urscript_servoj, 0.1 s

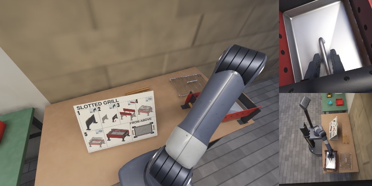R joints 62 51 81 -37 28 65, 281 -542 123, -6 -48 -87, -99 13 0, 25. Torso joints 541. Base. Camera 13 124 785, 61 -24 -75, -36 -93 0
servoj([1.0772, 0.8966, 1.4158, -0.6397, 0.4886, 1.1425])
rq_move(196)
set_torso([0.541])
set_base([0.000, 0.000, 0.0000])

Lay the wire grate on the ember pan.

servoj([1.0756, 0.8944, 1.4226, -0.6456, 0.4856, 1.1503])
set_base([0.000, 0.000, -0.0003])
